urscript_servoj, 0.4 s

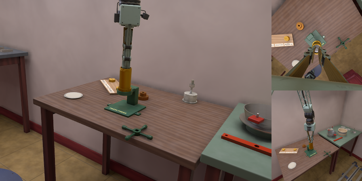R joints 57 42 110 0 28 -5, 423 -611 988, 0 0 -100, -80 -60 0, 15. Torso joints 238. Camera -471 -1132 1198, 84 44 -31, 48 -87 7
servoj([1.0005, 0.7287, 1.9260, 0.0056, 0.4871, -0.0790])
rq_move(233)
set_torso([0.238])

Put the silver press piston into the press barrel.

rq_move(212)
